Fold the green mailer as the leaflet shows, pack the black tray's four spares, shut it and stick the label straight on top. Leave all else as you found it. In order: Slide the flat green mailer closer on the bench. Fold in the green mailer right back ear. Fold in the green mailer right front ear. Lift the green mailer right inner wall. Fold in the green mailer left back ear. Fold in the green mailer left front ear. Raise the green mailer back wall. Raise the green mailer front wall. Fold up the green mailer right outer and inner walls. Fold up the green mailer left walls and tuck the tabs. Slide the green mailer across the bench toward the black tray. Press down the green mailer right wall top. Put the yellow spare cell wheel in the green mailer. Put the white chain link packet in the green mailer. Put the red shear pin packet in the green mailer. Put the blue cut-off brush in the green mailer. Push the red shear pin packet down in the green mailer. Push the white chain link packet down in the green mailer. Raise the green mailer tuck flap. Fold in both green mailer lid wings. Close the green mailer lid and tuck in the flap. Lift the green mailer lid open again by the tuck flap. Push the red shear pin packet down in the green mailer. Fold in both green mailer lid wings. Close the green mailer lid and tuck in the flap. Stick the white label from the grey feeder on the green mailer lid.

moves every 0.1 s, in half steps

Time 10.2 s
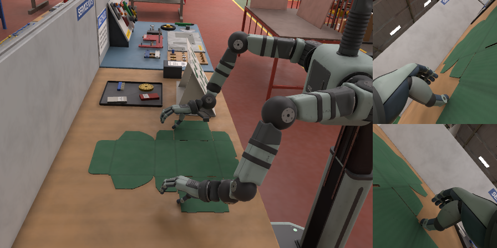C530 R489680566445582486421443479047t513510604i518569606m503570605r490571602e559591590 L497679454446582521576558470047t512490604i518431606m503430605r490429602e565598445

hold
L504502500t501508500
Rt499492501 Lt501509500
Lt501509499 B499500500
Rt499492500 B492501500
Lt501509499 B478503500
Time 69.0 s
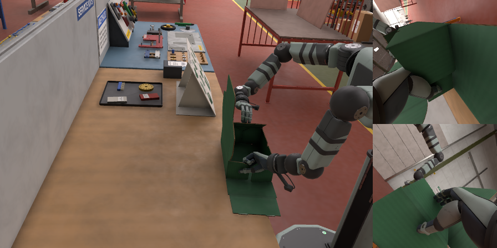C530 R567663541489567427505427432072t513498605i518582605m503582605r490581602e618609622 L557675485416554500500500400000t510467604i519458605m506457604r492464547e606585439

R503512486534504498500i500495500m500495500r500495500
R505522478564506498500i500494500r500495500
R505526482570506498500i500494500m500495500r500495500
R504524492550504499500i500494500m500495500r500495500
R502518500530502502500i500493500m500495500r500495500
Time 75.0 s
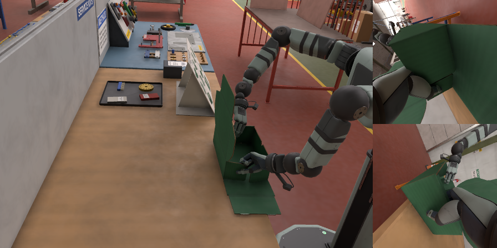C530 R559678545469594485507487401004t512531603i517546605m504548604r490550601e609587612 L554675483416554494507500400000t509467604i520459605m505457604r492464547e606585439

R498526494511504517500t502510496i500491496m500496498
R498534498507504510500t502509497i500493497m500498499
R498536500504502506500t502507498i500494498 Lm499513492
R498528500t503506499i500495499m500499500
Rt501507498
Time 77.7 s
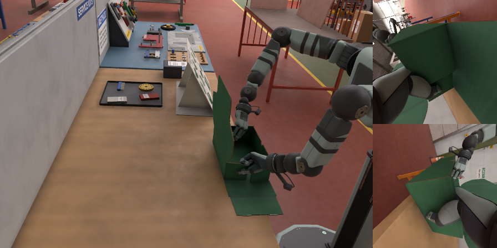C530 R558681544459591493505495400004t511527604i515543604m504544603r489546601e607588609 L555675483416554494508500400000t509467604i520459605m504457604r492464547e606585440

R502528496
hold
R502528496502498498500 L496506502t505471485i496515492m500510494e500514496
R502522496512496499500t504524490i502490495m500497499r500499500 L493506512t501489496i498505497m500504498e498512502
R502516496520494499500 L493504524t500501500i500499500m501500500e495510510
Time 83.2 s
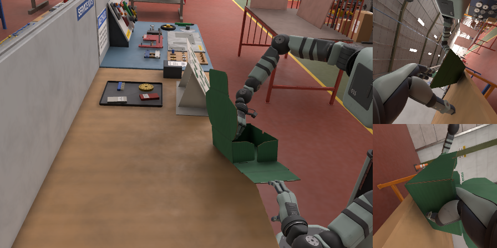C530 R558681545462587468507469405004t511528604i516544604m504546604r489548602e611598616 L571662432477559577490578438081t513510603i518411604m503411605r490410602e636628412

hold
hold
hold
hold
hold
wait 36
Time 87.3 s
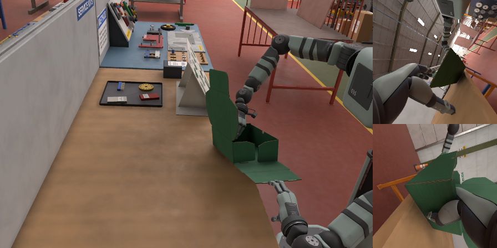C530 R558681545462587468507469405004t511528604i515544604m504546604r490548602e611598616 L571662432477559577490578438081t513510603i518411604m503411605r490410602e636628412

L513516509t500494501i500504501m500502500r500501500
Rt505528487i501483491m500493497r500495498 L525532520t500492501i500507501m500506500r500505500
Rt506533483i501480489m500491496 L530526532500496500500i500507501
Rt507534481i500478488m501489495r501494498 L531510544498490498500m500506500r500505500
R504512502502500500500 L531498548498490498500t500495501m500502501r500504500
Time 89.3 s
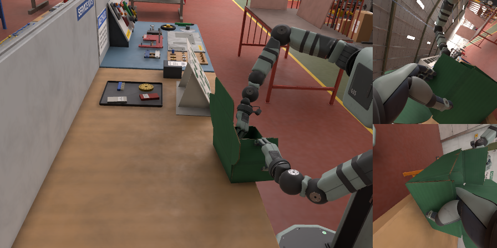C530 R558681543455589500508504400003t512528604i518543605m506545604r490546601e606585607 L571655479478568570506573432070t513502604i518420606m503419605r490418602e628598408

L489528555
Rt507535481i497478488r500496498 L491536546
L496532530498498500500
L499514514
L502504506498500500500i500501500
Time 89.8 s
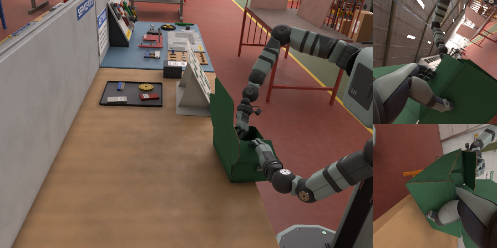C530 R558681543455589500508504400003t512528604i518543605m506545604r489546601e606585607 L569662488477567570507573432073t512504604i518418605m503418605r490418602e622604414

Lt500498501i500501501
Lt500497501
L502508508482500495500t500498500i500506500m500504500r500504500
L501518514451496489500t500499500i500505500m500505500r500505500e481418511
L503526516429494486500i500505500m500505500r500505500
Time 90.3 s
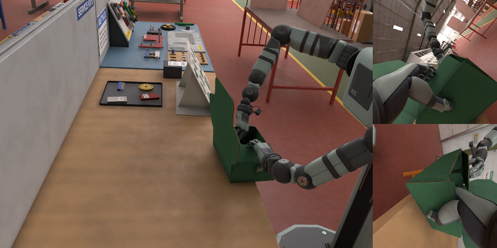C530 R558681543455589500508504400003t512528604i518543605m506545604r489546601e606585607 L569665490480583552512555417070t512504604i518421605m503421605r490422602e620595415

Ri497478487m498490495r501496499 L506524506441496488500i500506500m500505500r500505500
L504518500464498496500i500506500m500505500r500505500
R506514508504502498500 L502514498478498499500i500506500m500505500r500505500
L502512498480498499500t501491501m500502500
L502512500482498499500i500504501
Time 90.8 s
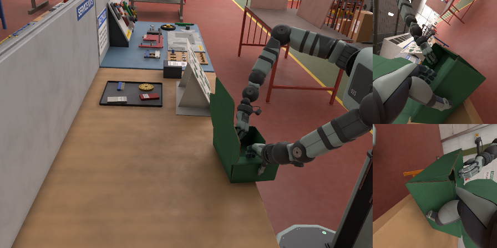C530 R558681543455589501508505400003t512528604i518543605m506545604r490546602e606585606 L569670489482595525516528405063t512502605i517426605m503426605r490428602e616580423

L500512500486498499500t501491501i500505501m500501500r500502500
L500510498490498499500t500495500i500505500m500502500r500503500
L502508498492500502500t500497500i500505500
L502508498492500502500t500497500i500505500m500502500r500502500
Rt507535481i497477486m498489494r501495498 L500508498490498499500t500497500i500506500m500503500r500503500
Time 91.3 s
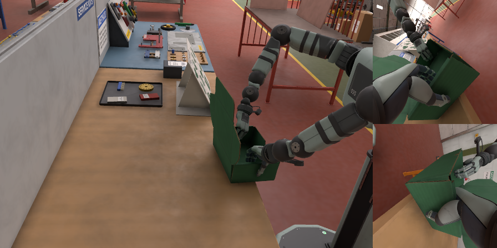C530 R558681543455589500508505400003t512528604i518543605m506545604r490546602e606585606 L569673488482597515517518403051t513492605i517428605m503428605r490432602e615578426

L500508498490498499500
L502508498492498502500t500497500i500506500m500503500r500503500
Rt508535481m500491496 L502508498492500502500t500497499i500506500m500503500r500503500
L500508496492500502500t500497499i500506500m500503500
L500506496494498502500t500496499i500507500m500504500r500504500
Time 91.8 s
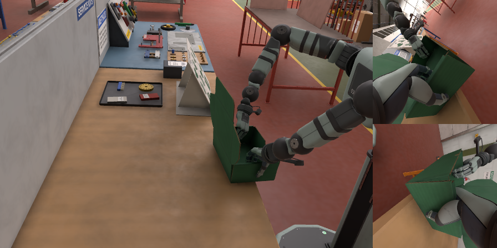C530 R558681543455589500508505400003t512528604i518543605m502545604r490546602e606585606 L570675487481598507518511402042t513487604i518433605m503432605r490436602e614576428

L502506496496498502500t500496499i500508499m500505499r500505500
L502506496494500502500t500496499i500508499r500505500
L502506496494500502500t500496500i500507499m500504500r500501500
L502504496496498502500t500497500i500506499m500503500r500501500
L502502496496498502500t500496500i500506499m500503500r500501500
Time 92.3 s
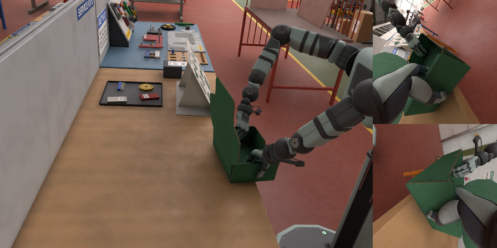C530 R558681543455589500508505400003t512528604i518543605m502545604r490546602e606585606 L570676485479598503519507402032t513482604i518438605m503438605r490439602e613576429

L500504496502502506500t500495500i500507500m500504500
L498504498511504511500t500494499i499508499m500504500r500502500
L500504496519504509500t500494499i499509499m500505500
L503502490526506508500t500493498i500509498m500505499r500502499
L503500490526506506500t501493498i500509498m500505499r500502499
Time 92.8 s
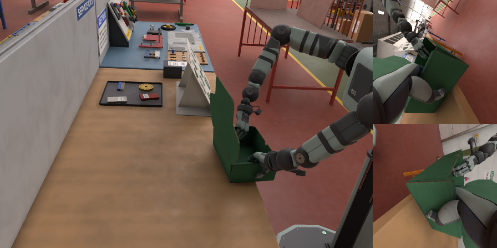C530 R558681543455589500508505400003t512528604i518543605m502545604r490546601e606585606 L570677485473595516515520403019t513475603i517444605m503443605r490442602e615581423

Rt507535481i498476485 L503496490522506505500t501493498i500510498m501505499
L503492490t501493499i499511498m501506499
L502492492498500500500t501493499i499513497m500507498r500501500
L502492494490496497500t500493498i499514496m500508497r500502500
L500492496486496497500t500492497i500515495
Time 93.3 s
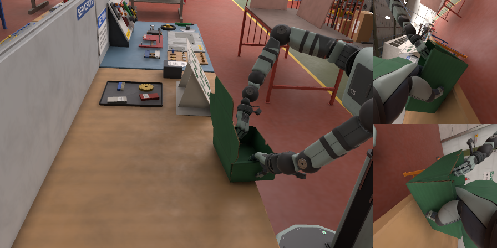C530 R558681543455589500509504400003t512528604i517543605m502545605r490546601e606585607 L570676484473594520513525404014t513471602i517444606m503444605r490442602e617583421

L500494494488496497500t501492497r500503499
L502496494t501491497m500508497r500503499
Lt501491497i499515495
Lt501490496m500508497
Lt501489496i499516494
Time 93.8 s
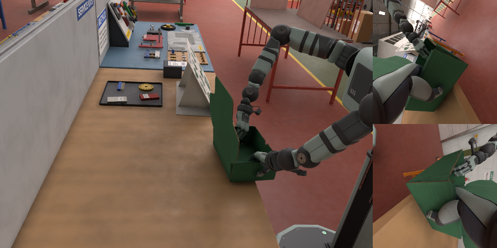C530 R558681543455589500509504400003t512528604i517543605m502545605r490546601e606585606 L570676484473595517514521403011t513469602i518446605m503445605r490444601e616580422

L500496494502500502500t501486495i499518494m501511497r500503500
Rm502490495r500496499 L502496492508502502500t502485494i499519493m501511496
L503496490514504503500t502484493i499519493m501511496r500503500
L503496490518504503500t502484493m500509497
L503494490518504505500t502482492i498516494r500502500
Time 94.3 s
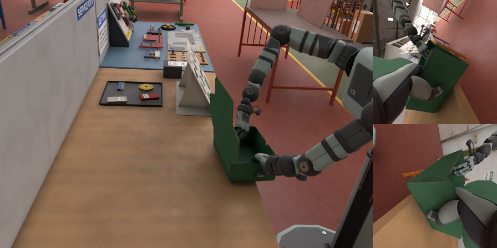C530 R558681542455589500509504400003t512529604i517544605m503545605r490546602e606585606 L570676483472593525512530405005t514469603i520452604m503451604r490447601e617584420

Rt507534481i499475484r501495498 Lt502480490i497516493r500502500
L504492494t503477489r500503499
Rt506535479i499479488 Lt503476488m501507496
hold
L500492496t503475487i498517492
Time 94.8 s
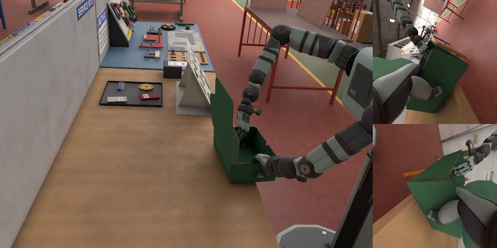C530 R559681542455589500509504400003t512530603i517545605m503546605r490547602e606585606 L570676482471592526512530405004t514469603i519452604m504451605r490449601e618585419

R501512512500504498500 L496492498508506502500t503474486m500508496
R501510512498506496500 L490494497508510502500
R503506512496506494500 L482494499508514500500t505473484i501518491m500509495r500503500
R505504512496508494500 L478494501508514500500
R505502510496506496500 L480494503508514502500t505472484i501519491
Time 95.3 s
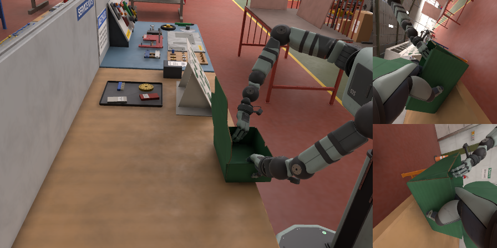C530 R559681543458591499505501400003t512530603i517545605m503546605r490547602e606585608 L565677483474592529504531405004t513469602i518453604m503452604r489450602e616587422

R506502508496504496500 L486494503508512502500r501504499
R504502504496504498500 L494494502
hold
hold
L500498504496500508500t504474487i500516493m501507496r500503499
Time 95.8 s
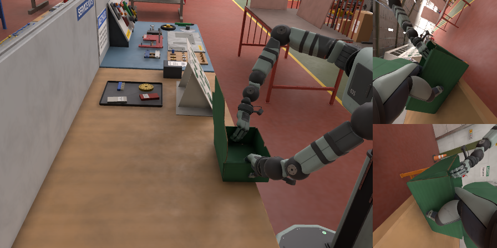C530 R559681543459591498503500400003t512529603i517545605m503546605r490546602e607586609 L564677483475592529500530405004t513469602i517453604m503452604r490450602e614588423

L496504506483496513500t502481492i500512495m500505497r500502499
L493510510475494513500t502486495i501510497m500504498
R504502502 L493516510473494512500t502490496i503508497m500503498r500501500e488480525
L496522506479494511500t502492498i501506498m500502499
L496528502485496509500t501494498i500504498
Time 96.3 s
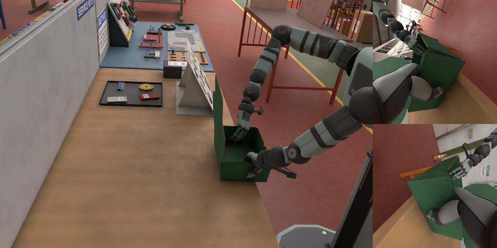C530 R560681544459591499502500400003t512529603i517545605m503545605r490546602e607586609 L562679484462592508503510401005t513470603i518453604m503452604r490450602e612581428

L496532502492498508500t501495499i500503499m500501500
L498530500t501495499
L498528498498500502500
L500528498
Lm501500500
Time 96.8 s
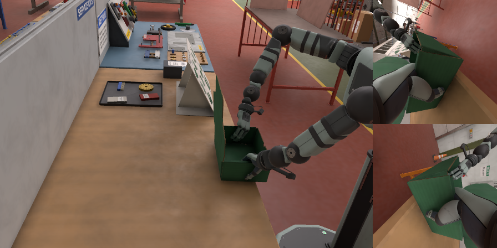C530 R560681544459591499502500400003t512529603i517544605m503545605r490546602e607586609 L561680484460591505503507400006t513472603i518454604m503452604r490451602e611582430

Lt501494498
L500528496502500502500t501491497i500503499
L500526496510504503500t502483494i499508497m500503499r500502500
L500522496516508503500t503478490i499511495m500504498r500502499
L500522496522510503500t503477490r500502499
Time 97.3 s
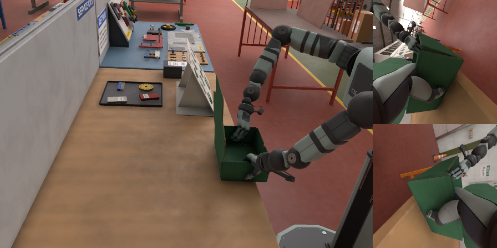C530 R560681544459591499502500400003t512529603i517544605m503545605r490545602e607586609 L561680485460591512501514401005t513473603i517456603m504454603r490452601e612584428

L502520496524512505500t503475490i500510496m500504499r500502499
Lt503473489r500501500
L500522492510506503500
hold
Lr500501500
hold
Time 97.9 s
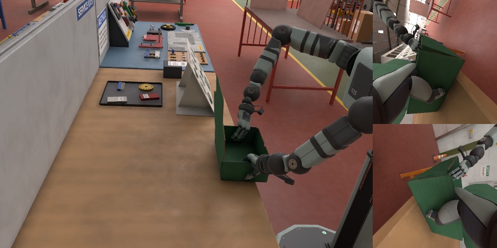C530 R560681544459591499502499400003t512529603i517545605m503545605r490545602e607586609 L561679485460590519498520402005t513475604i518459603m504457603r490454601e612587426

hold
L502524494504504502500r500501500
L502526498496500502500
L502528500492498502500
L502530502490496499500
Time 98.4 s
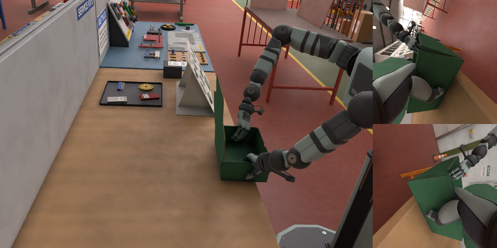C530 R560681544459591499502500400003t512529603i517544605m503545605r490545602e607586609 L561680485459591511502512401004t512473603i518457604m504455603r490454601e612584428

L500530506486496499500
L500530506486496501500
L500530506490496501500
hold
hold
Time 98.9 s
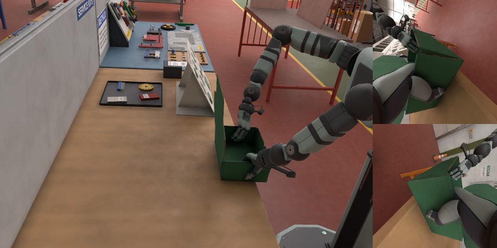C530 R560681544459591499502500400003t512529603i517544605m503545605r490545602e607586609 L561680485459591501506504400004t512473603i518457603m504455603r490454601e610581432

R496504500490496499500t505533482i499479489r500497499 L500518502496500500500
R496504502480492499500t504531484i499481490m501491495 L502510502494498500500
R498506504478490499500t504530485i499483491m501493495r500498499 L500510502
R500510504478488501500t503529486i499484492m500493496 L500510502498500500500
R500512506476488501500i499485493m499495497
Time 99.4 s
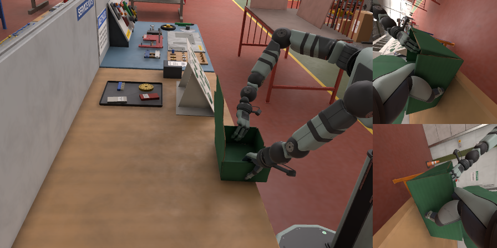C530 R560681543461591483509486401004t513526604i517542604m504543603r490544601e609590612 L562680485459591498506501400004t512472603i518456604m504454603r490453602e610579433

R500514508474488500500t502530487i499487494m499496498r499500500
R499516510t504531487i499487494r500499499
hold
R500520508490494503500i500488493
Rt503529487
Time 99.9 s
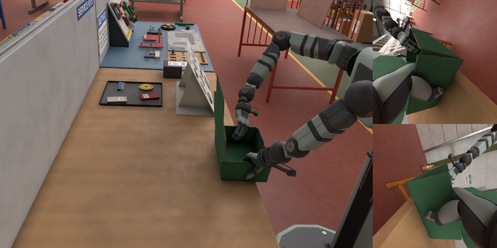C530 R561680543462589475512478403004t513526604i517542605m503543604r490544601e609593614 L562680485459591498506500400004t512472603i518456604m504454604r490453602e610579433

Rr500499500
hold
hold
R500522502502500502500
R502524500510504503500
R502526498514504503500
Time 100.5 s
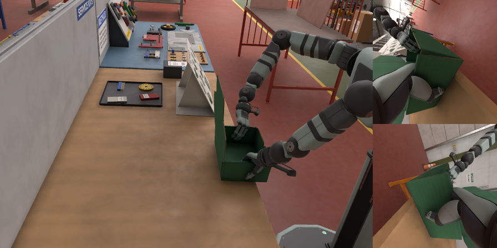C530 R561680543462590480510482402004t513527604i517543605m503544604r490545602e609591613 L562680485459591498506500400004t512472603i518456604m504454604r490453602e610579433

R502528496516506503500
R502530496518506503500e491502485
R502530496516506503500
R502530496510504501500
R502528498
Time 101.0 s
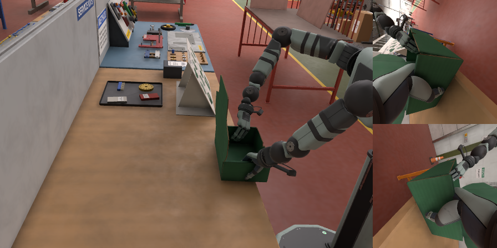C530 R560681543460591494504495400003t512527604i517543604m503543604r490544601e607588610 L562680485459591498506500400004t512472603i518456604m504454604r490453602e610579434

hold
hold
R502514498502500500500t504527489i499487494r500498499 L498500504t503477490m500504498r500503499
R502502498 L500490504
R502490498t504526489m501496498 L500482502t503478491
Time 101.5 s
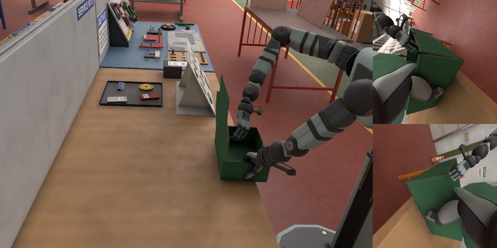C530 R560681543460591494504496400004t513527604i521542605m503543604r489544601e608587610 L562680484460591497506500400004t512472603i518456604m504454604r489453602e610578433

R506480498i496488494 L502474502
R506480498498500502500t501526489 L506480502
hold
hold
hold
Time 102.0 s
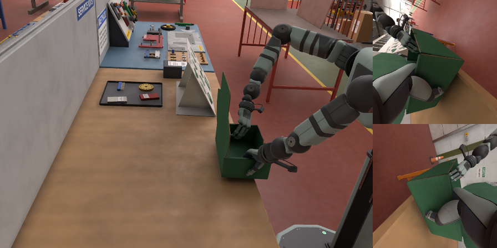C530 R561678543460591494504495400004t513527604i517544605m504544604r489544601e609585611 L562676484459591498506500400004t512472603i518456604m504454604r489453602e611575433

hold
Lt502479491i499510495 B503499501
Rt501525490 B509497504
B515495506
B521493508
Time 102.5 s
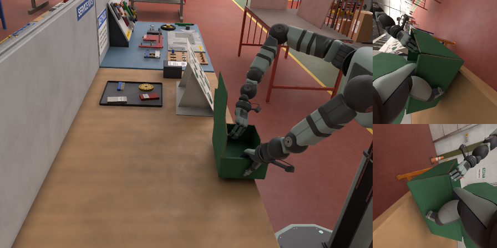C530 R556678543460591494505495400004t513527604i517544605m504544604r489544601e604585611 L558676484459591497508500400004t512472603i517456604m504454604r489453602e609575433

B527491511
B532489513
B537488515
B541487516
B545486518
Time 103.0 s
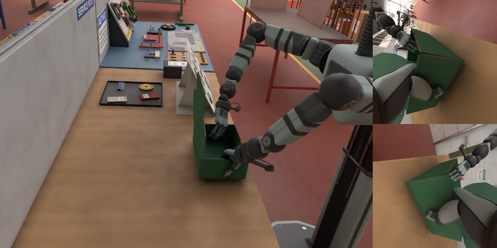C530 R534678541460591491511495401004t512527604i517544605m504544604r489544601e581585612 L539676482460591495513500401004t512472603i517456604m504454604r489453602e594575434

B548484519
B550484520
B552483521
B554483521
B554483521
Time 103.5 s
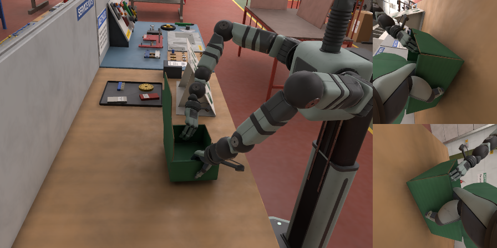C530 R507678536461591489518495402004t512527604i517544605m504544604r489544601e545585610 L516676478460591492520500402004t512472603i517456604m504454604r489453602e573575434

B553483521
Rt500524489i500486493r501499500 B551483521
B550484520
B547485519
B544486518
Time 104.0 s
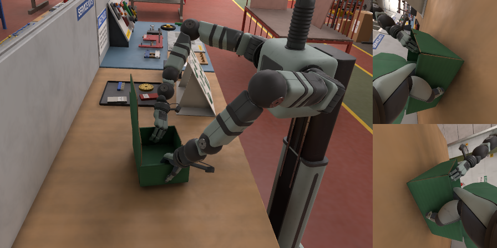C530 R474679528462591485526495404004t511527604i515543605m504544604r490545602e509585605 L489677471461591489529500404004t512472603i517456604m504454604r489453602e551575432

B541487517
B537488514
B532489512
B526491510
L504496504 B520494509
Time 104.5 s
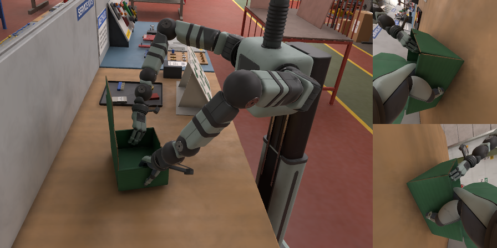C530 R456679522463591483531495405004t511527604i515543605m504544604r490545602e485585601 L473677466462591487533500406004t512472603i517456604m504454604r489453602e536575430

B514496506
B508497503
hold
hold
hold
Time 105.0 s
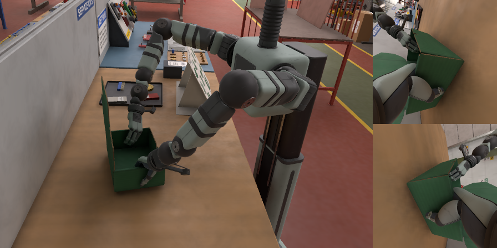C530 R453678521463591483531495405004t511527604i515543605m504544604r490545602e480585600 L471676465462591486534500406004t512472603i517456604m504454604r489453602e533575429

hold
hold
hold
hold
hold
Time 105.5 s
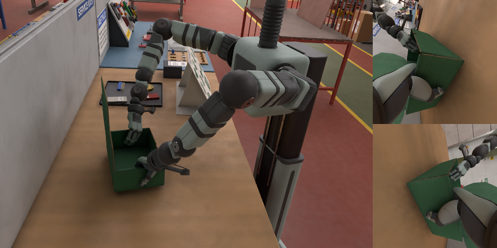C530 R453678521463591483531495405004t511527604i515543605m504544604r490545602e480585600 L471677465462591486534500406004t512472603i517456604m504454604r489453602e533575429

R504506500 L504506500
R502514500 L502514500t501479492i499509496r501504498
R500516500i501485493 L502518502
R500514500 L500516502
R502510500
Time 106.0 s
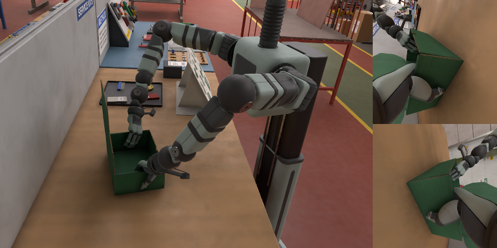C530 R453681521463591483531495405004t511527604i518543605m504544604r490545602e480587599 L471680465462591487534501406004t511472604i516456604m504454603r490454601e532578429

Rt502524490i499489495
Lr500503499
hold
Rt501519494i498493497m500497499 Lt501484494i500507497m500503499r500502499
R504506502t500507498i499498499m500499499r500499500 L502502500t500494498i500502499m500501499r500501500
R504502500t500499500i499500500m500501500r500501500 L502500500t500501500i500499500m500499500r501500500
R502502500500500500500i500501500 Lr500499500
